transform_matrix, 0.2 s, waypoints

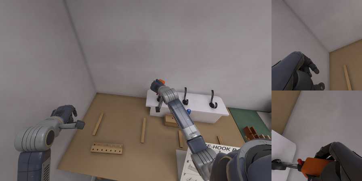R 639 -290 1147, 53 -57 -63, 75 66 5, 36, tips 15 20 124, 22 70 125, 4 71 125, -12 68 122, -27 66 109. L 459 213 1216, 26 0 -97, -97 0 -26, 13, tips 15 -27 124, 15 -67 126, 6 -43 74, -10 -41 66, -22 -39 60. Base. Camera 113 -16 1707, 69 -14 -71, -20 -98 0
right matrix: -0.388 0.753 0.532 0.639 0.499 0.656 -0.566 -0.290 -0.775 0.046 -0.630 1.147; gripper: 0.036; thumb: 0.015 0.020 0.124; index: 0.022 0.070 0.125; middle: 0.004 0.071 0.125; ring: -0.012 0.068 0.122; little: -0.027 0.066 0.109
left matrix: 0.005 -0.966 0.257 0.459 -1.000 -0.004 0.002 0.213 -0.001 -0.257 -0.966 1.216; gripper: 0.013; thumb: 0.015 -0.027 0.124; index: 0.015 -0.067 0.126; middle: 0.006 -0.043 0.074; ring: -0.010 -0.041 0.066; little: -0.022 -0.039 0.060
base: 0.000 0.000 0.000

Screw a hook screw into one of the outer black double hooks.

right matrix: -0.389 0.753 0.530 0.639 0.499 0.656 -0.566 -0.289 -0.774 0.045 -0.631 1.145; gripper: 0.021; thumb: 0.016 0.059 0.110; index: 0.021 0.050 0.119; middle: 0.004 0.060 0.122; ring: -0.012 0.063 0.120; little: -0.026 0.065 0.108
left gripper: 0.014; thumb: 0.015 -0.026 0.124; index: 0.015 -0.066 0.125; middle: 0.006 -0.044 0.074; little: -0.021 -0.039 0.060
